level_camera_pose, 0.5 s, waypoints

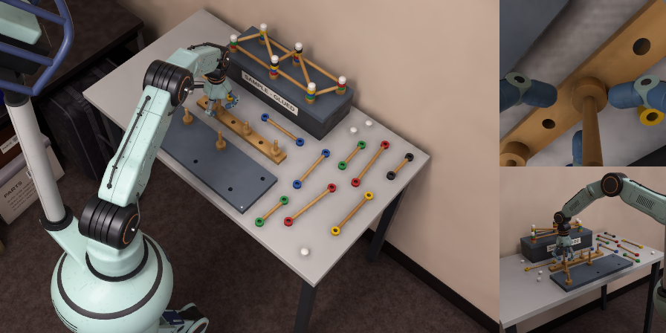R -117 1526 1255, -1 100 -1, 46 1 89, 46, tips 0 -31 133, 26 16 132, -27 15 132. Base. Camera 1576, 0 83 55, 100 1 0
R471882564499600499546501589046t500500500i500500500m500500500 B500500500

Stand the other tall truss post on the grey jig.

R472888565500600500546500589046
